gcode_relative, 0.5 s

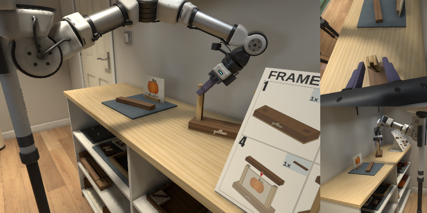R 744 48 149, -45 50 -74, 75 66 0, 42. Base. Camera 395 -586 327, 27 91 -32, 96 -28 0

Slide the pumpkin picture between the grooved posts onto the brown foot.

G91 G1 X0.2 Y-1.1 Z3.6 A0.0 B0.0 C0.0 S42.1
